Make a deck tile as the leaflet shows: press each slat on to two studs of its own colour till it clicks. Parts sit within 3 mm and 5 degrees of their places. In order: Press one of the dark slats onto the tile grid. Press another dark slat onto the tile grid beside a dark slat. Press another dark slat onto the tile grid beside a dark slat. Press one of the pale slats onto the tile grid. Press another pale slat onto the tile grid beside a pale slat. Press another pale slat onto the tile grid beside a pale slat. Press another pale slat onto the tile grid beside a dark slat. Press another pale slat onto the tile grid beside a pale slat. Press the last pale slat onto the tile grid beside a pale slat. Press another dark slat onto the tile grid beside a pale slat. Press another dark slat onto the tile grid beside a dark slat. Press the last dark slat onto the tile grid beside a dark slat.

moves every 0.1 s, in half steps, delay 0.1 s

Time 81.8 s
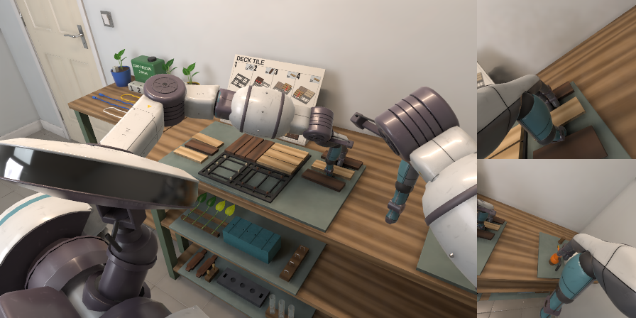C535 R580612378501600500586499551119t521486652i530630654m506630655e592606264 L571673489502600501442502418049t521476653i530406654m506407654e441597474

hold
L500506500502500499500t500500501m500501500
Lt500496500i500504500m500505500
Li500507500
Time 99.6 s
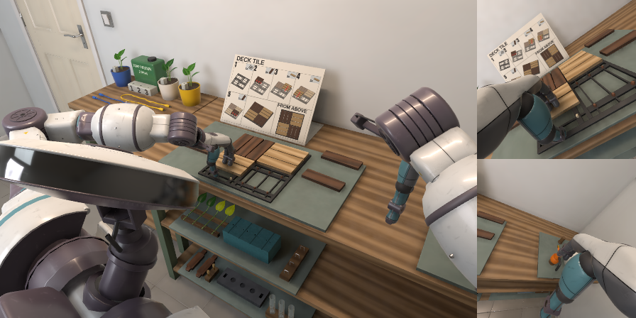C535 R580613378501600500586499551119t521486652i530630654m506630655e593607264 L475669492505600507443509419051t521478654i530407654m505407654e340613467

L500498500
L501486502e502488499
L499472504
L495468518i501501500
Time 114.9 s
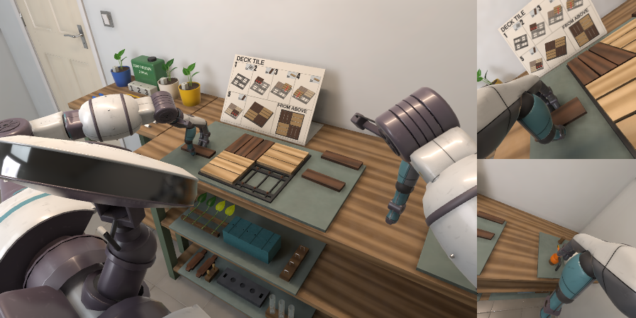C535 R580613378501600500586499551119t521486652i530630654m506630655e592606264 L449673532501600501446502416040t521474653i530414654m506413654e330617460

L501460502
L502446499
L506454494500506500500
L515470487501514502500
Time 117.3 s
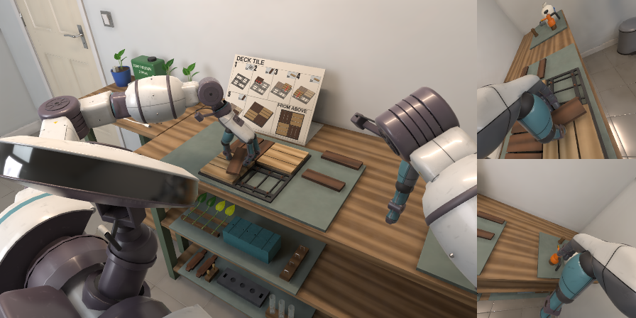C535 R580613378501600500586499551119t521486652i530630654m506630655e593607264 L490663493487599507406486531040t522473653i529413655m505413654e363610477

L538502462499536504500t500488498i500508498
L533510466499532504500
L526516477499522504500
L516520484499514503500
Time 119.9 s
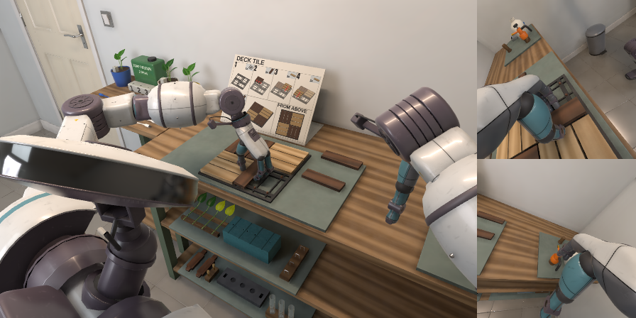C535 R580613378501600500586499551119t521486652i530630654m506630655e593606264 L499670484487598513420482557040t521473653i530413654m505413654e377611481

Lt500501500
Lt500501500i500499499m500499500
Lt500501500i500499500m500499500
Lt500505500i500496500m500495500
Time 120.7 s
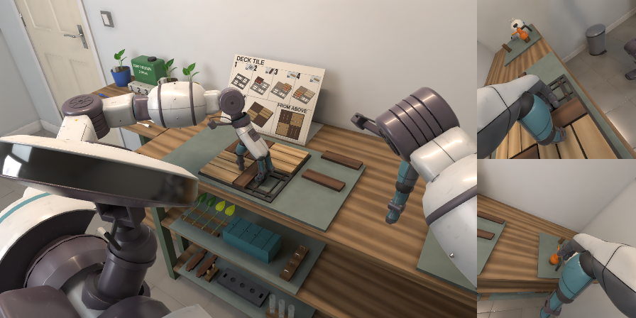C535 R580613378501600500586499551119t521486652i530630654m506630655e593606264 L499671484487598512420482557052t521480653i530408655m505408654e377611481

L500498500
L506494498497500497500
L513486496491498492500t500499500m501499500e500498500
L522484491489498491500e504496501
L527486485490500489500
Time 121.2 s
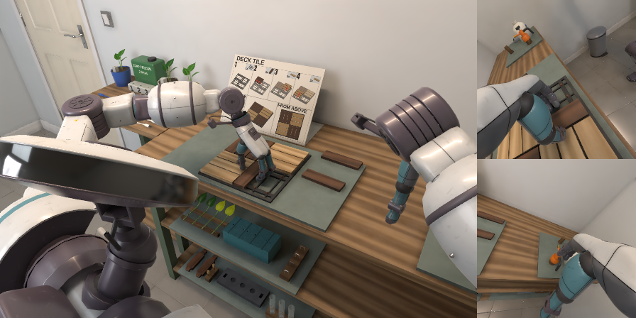C535 R580613378501600500586499551119t521486652i530630654m506630655e593606264 L501669484489599510419486557051t521478653i530407655m505407654e377611481

L527494481492500490500
L522504482493500492500
L513512489
L508516498499500496500
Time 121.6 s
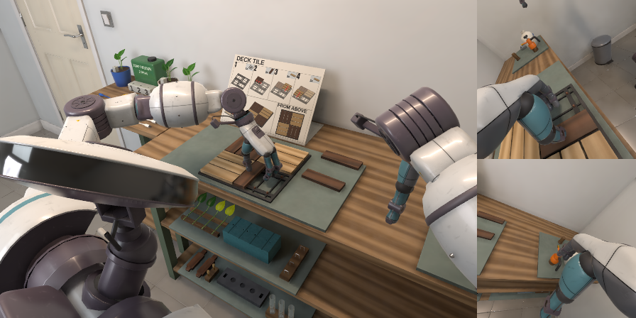C535 R580613378501600500586499551119t521486652i530630654m506630655e593606264 L506668480496600504418494557051t521478653i530407655m506407654e379612481

L502514499
Lt500499500
Lt500498500
hold
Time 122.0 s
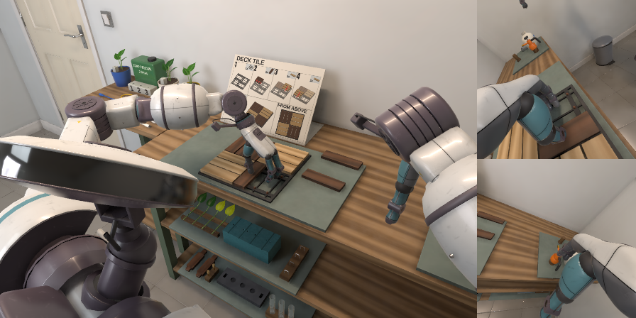C535 R580613378501600500586499551119t521486652i530630654m506630655e593606264 L507669479497600503418496557052t521479653i530407655m506407654e379613481

hold
L500502500
L500492500t500497500
L503478501
L506468504499496498500t500499500
L519472506500488500500t500501500e511482501
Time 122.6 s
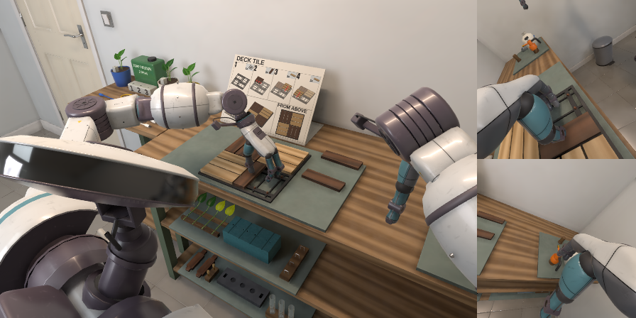C535 R580613378501600500586499551119t521486652i530630654m506630655e593607264 L508667480497600503418496557049t521476653i530407655m506407654e379613481

L535484510500480500500e520482502
L554494516499470498500e528486503
L565500519499462498500e535486503
L568500522501460497500
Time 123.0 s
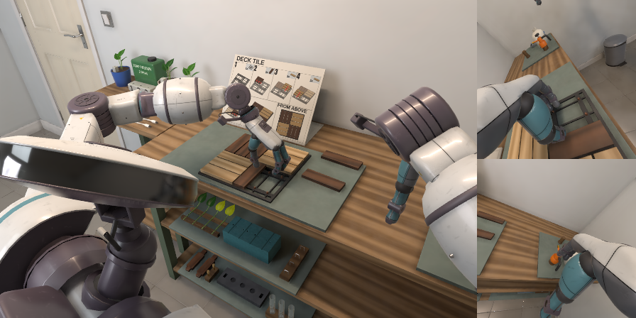C535 R580613378501600500586499551119t521486652i530630654m506630655e593606264 L514663482497600502411497546050t521477653i530407655m506407654e383610482

L570498521503460497500
L570500521503458497500
L570500521501458497500e549480501
L570502521501460497500e554476499
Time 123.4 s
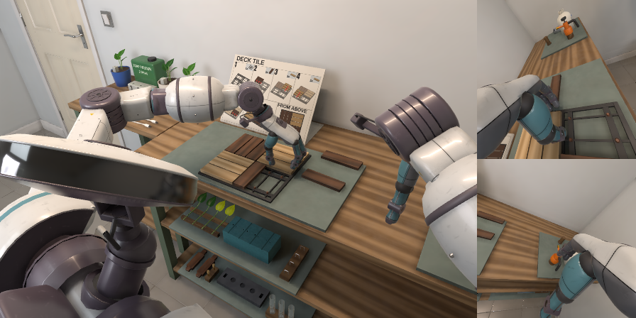C535 R580613378501600500586499551119t521486652i530630654m506630655e592606264 L527663486497600502402497522050t521477653i530407655m506407654e393607483

L570500521503460497500e554474497
L570498521503458497500e559476495
L568500520503458497500e563478494
L570500521503458497500e564476490
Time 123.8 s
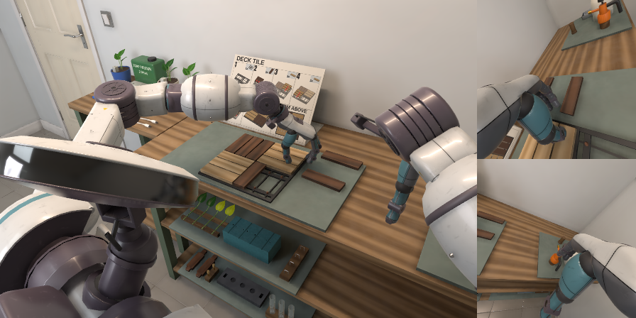C535 R580613378501600500586499551119t521486652i530630654m506630655e593607264 L543663491498600500401498488050t521477653i530407655m506407654e405602482

L570502521503458497500e570480490
L572500521503460497500e574484489
L572500521503460497500e577484483
L570498521503458497500
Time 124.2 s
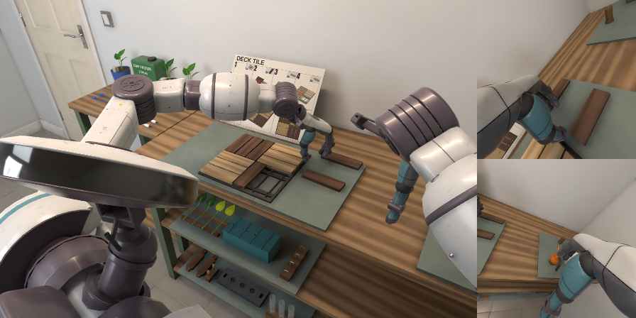C535 R580613378501600500586499551119t521486652i530630654m506630655e593607264 L558663495499600500408499460050t521477653i530407655m506407654e420598480

L570500521503458497500
L570504521503460497500
L568508520504460499500e589496469
L558514517504466499500e582496469
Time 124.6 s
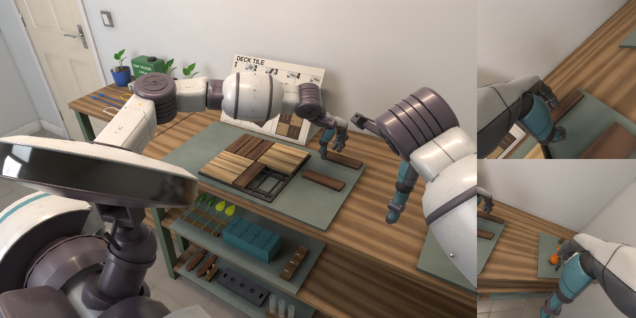C535 R580613378501600500586499551119t521486652i530630654m506630655e593606264 L572663500501600500424501435050t521477653i530407655m506407654e437597476

L546518512504474499500e567504474
L528516508502482499500
L512510505
L503508501
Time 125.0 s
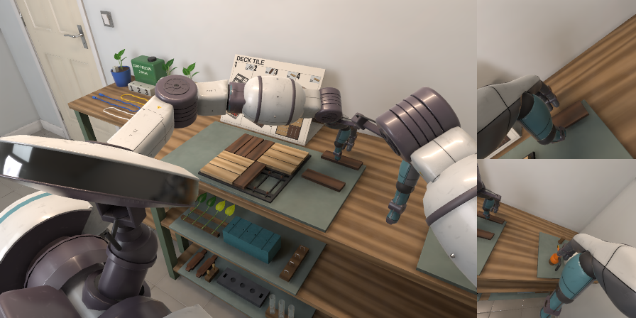C535 R581613378501600500586499551119t521486652i530630654m506630655e593606264 L582667502501600501438501421050t521477653i530407655m506407654e450597470

hold
hold
hold
hold
L499512503
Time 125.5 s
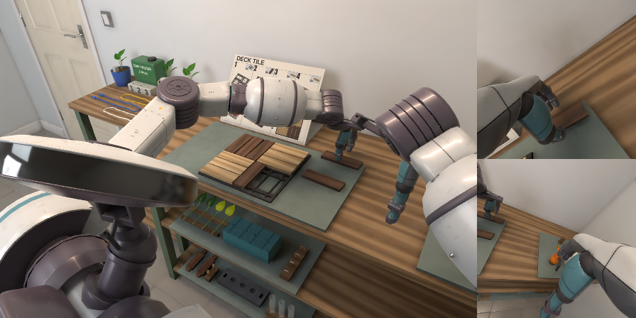C535 R580613378501600500586499551119t521486652i530630654m506630655e593606264 L582668503501600501439502421050t521477653i530407655m506407654e451598470

L499522503
L500526500500502500500
L500522500
L500518500
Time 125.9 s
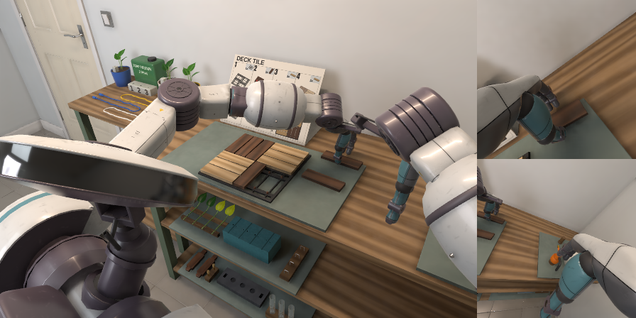C535 R580613378501600500586499551119t521486652i530630654m506630655e593606264 L582671503501600501438502421050t521477653i530407655m506407654e451600470

L500514500
L500508500
hold
hold
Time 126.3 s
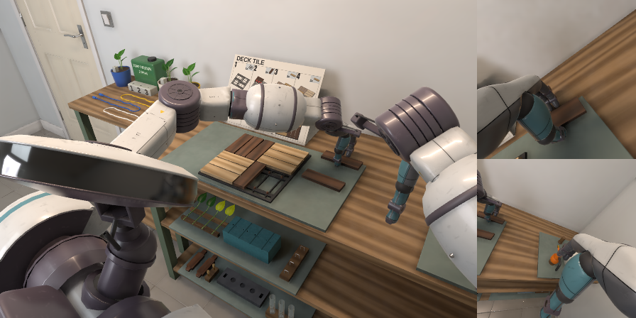C535 R580613378501600500586499551119t521486652i530630654m506630655e593606264 L582673503501600501438502421050t521477653i530407655m506407654e451601471

Lt500498500i500502500m500502500
Lt500495500i500505500m500505500
hold
Lt500495500i500505500m500505500
Lt500495500i500505500m500505500
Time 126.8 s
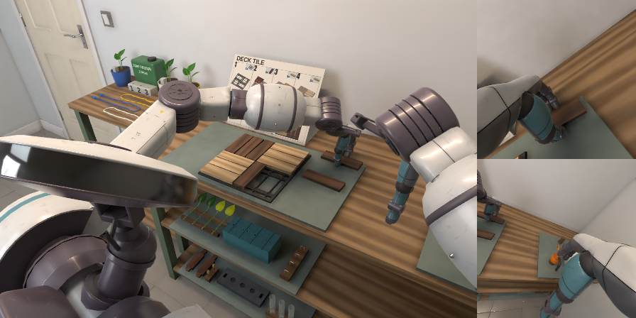C535 R580613378501600500586499551119t521486652i530630654m506630655e593606264 L582673503501600501438501421045t521476653i530411655m506411654e451601471

Lt500494500i500505500m500505500
Lt500496500i500501500m499500500
Lt501491498i500503499m500500499
Lt501487497i500505498m500502498
Lt501486497i500506498m500503499
L501504502t501486498i500507499m500504500
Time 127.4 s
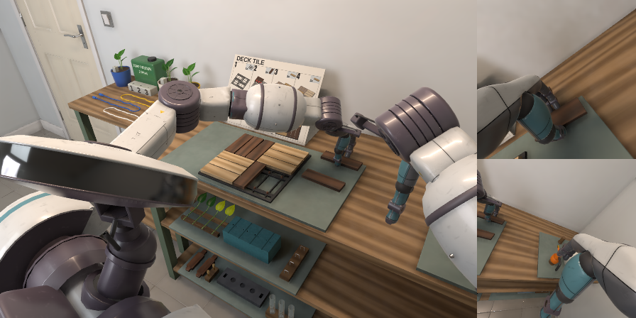C535 R580613378501600500586499551119t521486652i530630654m506630655e593606264 L582673503501600501438501421041t521474653i530414654m506413654e451601471

L501494502m500504500
L501480502m500504499
L500458500t501488498i500508498e495474497
L497444499e491468497
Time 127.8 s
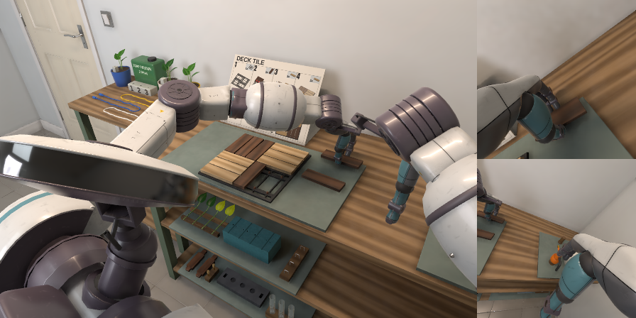C535 R580613378500600500586499551119t521486652i530630654m506630655e593606264 L582671503501600501438502421040t521473653i530413655m506413655e451601471

L488452495500506500500e484472503
L476472491501514502500e468482511
L460492486499526504500
L446496484499534504500
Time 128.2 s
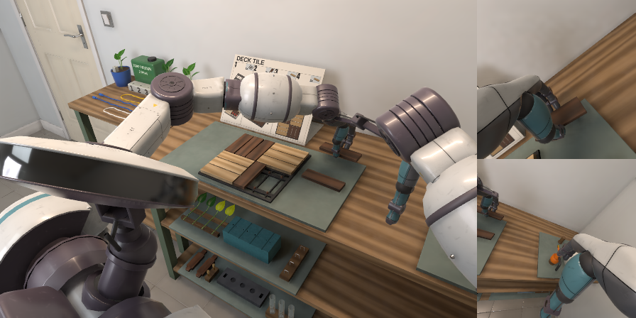C535 R580613378500600500586499551119t521486652i530630654m506630655e593607264 L579663501500600502433502426040t521473653i530414654m506413655e447595471

L437500481497538505500
L434500477497538505500
L433500475497540505500e425502520
L434500477498540507500
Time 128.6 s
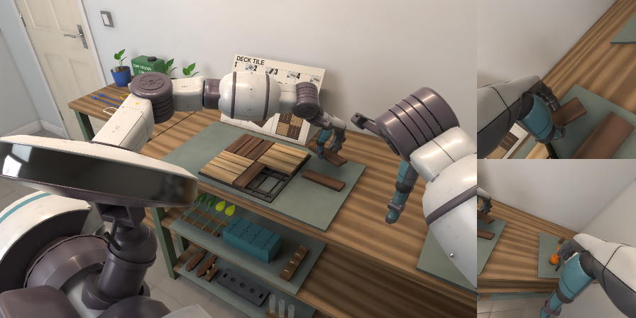C535 R580613378500600500586499551119t521486652i530630654m506630655e593606264 L566663497497600503416499446040t521473653i530414654m506413655e432596477

L434498477496540508500
L432500478496540508500
L432502478496540506500
L434502477496540506500e440514511
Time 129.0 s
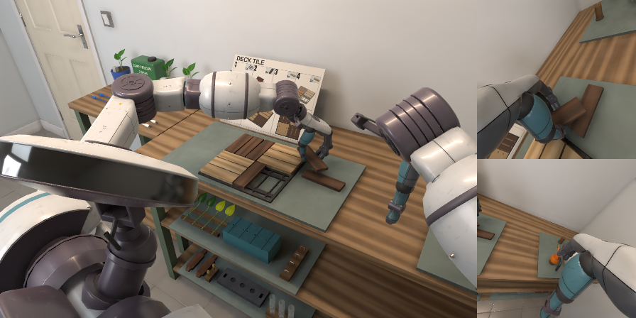C535 R580613378500600500586499551119t521486652i530630654m506630655e592606264 L552663492494600504404495472040t521473653i530414654m506413655e418597480

L433500475496540508500e446510507
L433498475498540507500e445510505
L434498477498540507500e453514505
L434500477496542508500e457516503
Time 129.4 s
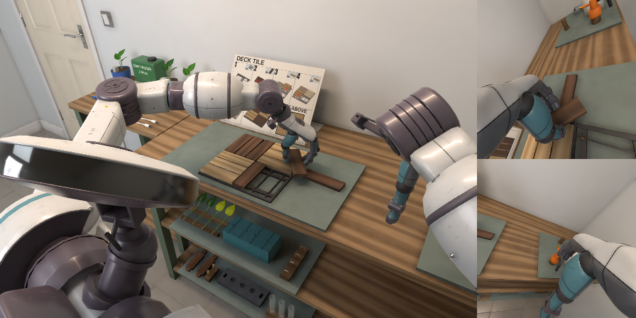C535 R580613378500600500586499551119t521486652i530630654m506630655e593607264 L538663487491599506400491501040t521473653i530414654m506413655e405600482

L434500477496542508500e454516502
L434500477496540508500e458514501
L433502475498540507500e460514500
L433500475498540507500e464508499
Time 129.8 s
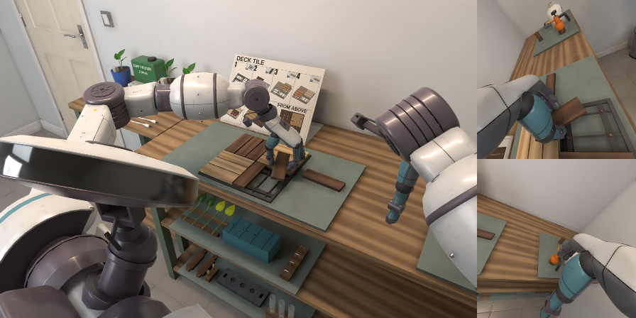C535 R580613378501600500586499551119t521486652i530630654m506630655e593607264 L524663483488599508405487529040t521473653i530414654m506413655e396603482

L436504479498538507500
L445508480496534508500
L460516486498524507500
L474520492497516505500
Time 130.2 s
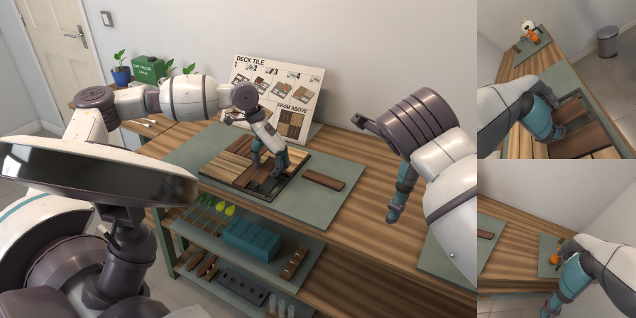C535 R580613378501600500586499551119t521486652i530630654m506630655e593606264 L512664479487599511417484553040t521473653i530414654m506413655e388605482

L488520495
L496514499
hold
hold
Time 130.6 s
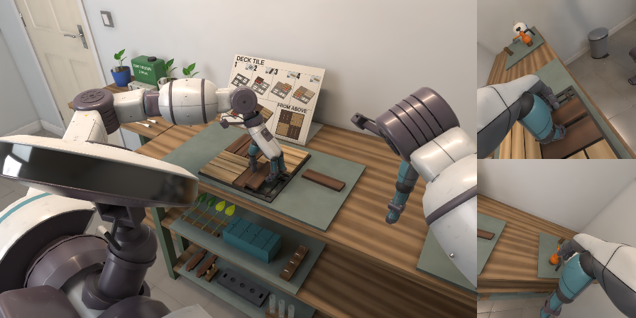C535 R580613378501600500586499551119t521486652i530630654m506630655e593606264 L509667478486598511419483557040t521473653i530414654m506413655e386608482

hold
hold
Lt500488498
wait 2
L501504497502500499500
L501508497502502499500
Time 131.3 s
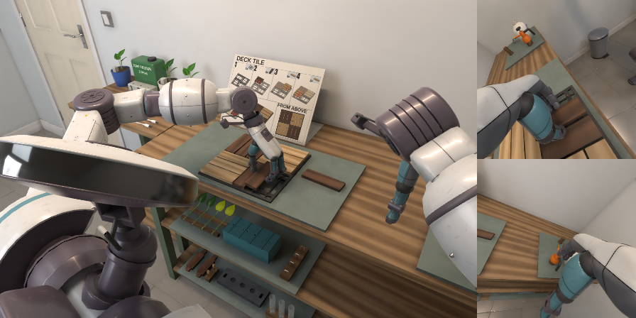C535 R580613378501600500586499551119t521486652i530630654m506630655e593606264 L509667478486598510419483557040t521473653i530414654m506413655e387608482

L501510497502502499500
L500510500
L500508500
L500506500
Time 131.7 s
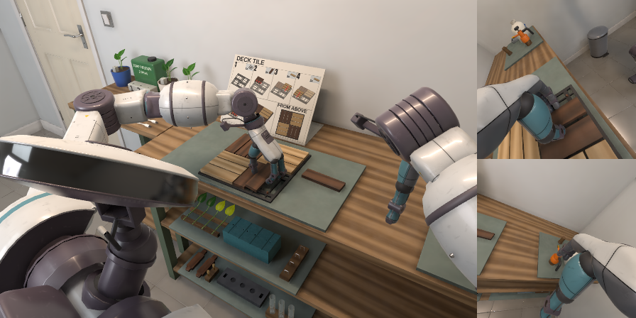C535 R580613378501600500586499551119t521486652i530630654m506630655e593606264 L509669477487598512420482557040t521473653i530414654m506413655e387608482

L500504500
L500504500
hold
hold
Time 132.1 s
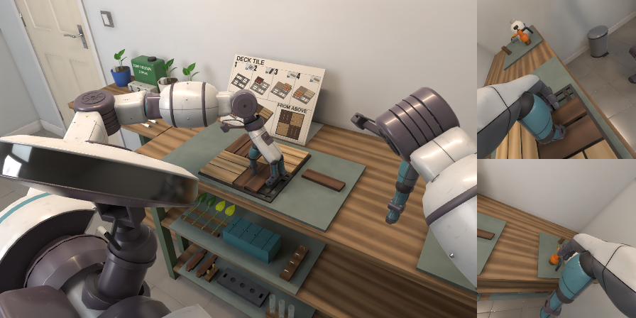C535 R580613378501600500586499551119t521486652i530630654m506630655e593606264 L509670477487598512420482557040t521474653i530414654m506413655e387609482

Lt500491499i500506499
Lt500497500i500502500m500501500
Lt500501500i500499500m500499500
hold
Lt500501500i500499500m500499500
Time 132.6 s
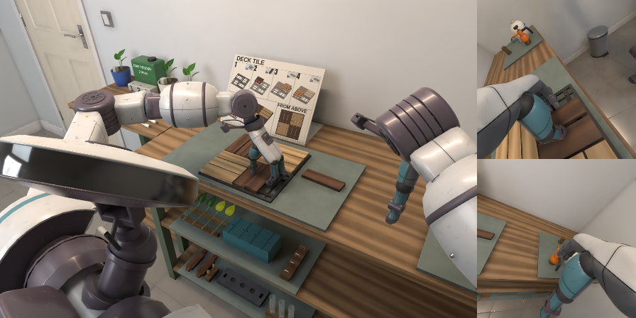C535 R580613378501600500586499551119t521486652i530630654m506630655e593606264 L509670477487598512420482557042t521475654i530413655m506412655e387609482

Li500499500m500499500
Lt500503500i500497500m500497500
Lt500504500i500496500m500496500
Li500496500m500496500
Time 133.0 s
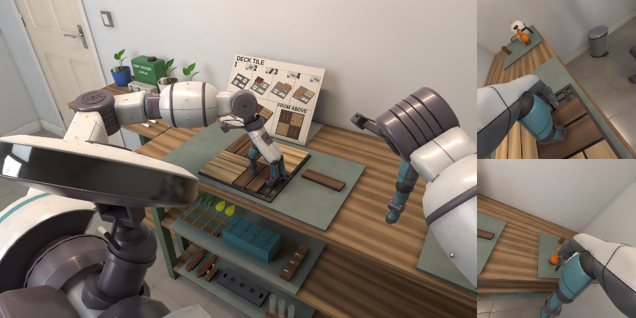C535 R580613378501600500586499551119t521486652i530630654m506630655e593606264 L509670477487598512420482557046t521477654i530410655m506410655e387609482

Lt500501500
Lt501499500
hold
L502498499499500498500
L510490497494500496500
L517484493491498490500e500500500
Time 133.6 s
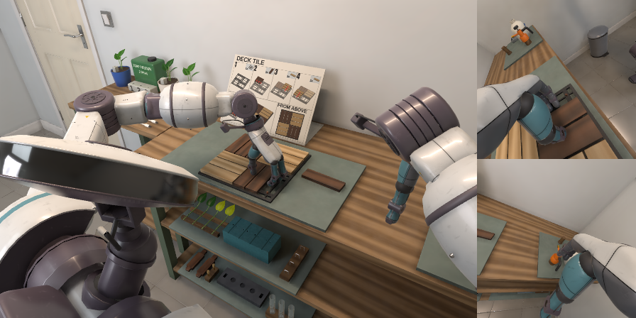C535 R580613378501600500586499551119t521486652i530630654m506630655e593606264 L510670477487598512420483557050t521478654i530407655m506407655e386609482

L525486486490498489500e504502501
L528490482492500488500e504502501
L524500484492500490500e509508501
L517506488496500493500
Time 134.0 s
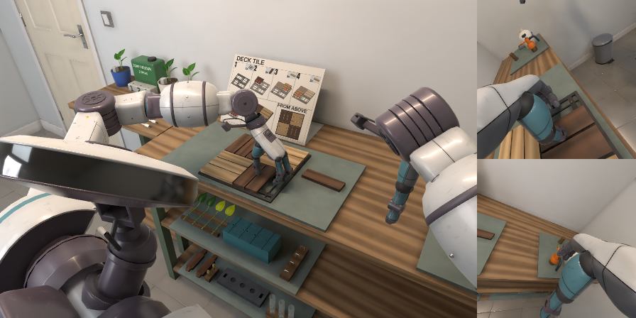C535 R580613378501600500586499551119t521486652i530630654m506630655e593606264 L514668474494600505419492557050t521478654i530407655m506407655e387609482

L510514491497500497500
L505516496
L502512499
Lt500499500
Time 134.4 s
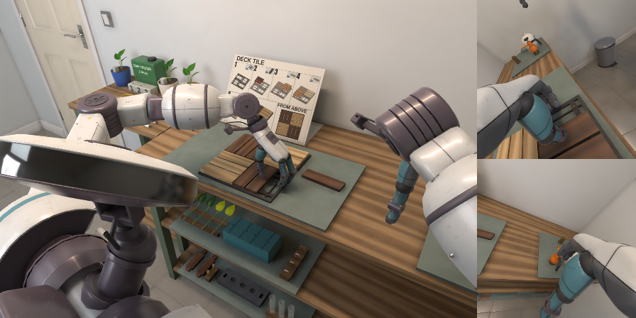C535 R580613378501600500586499551119t521486652i530630654m506630655e592606264 L517669473497600503418496557051t521478654i530407655m506407655e388611483

hold
Lt500498500
L500508500
L500502500
L500494500
L503478501t500497500
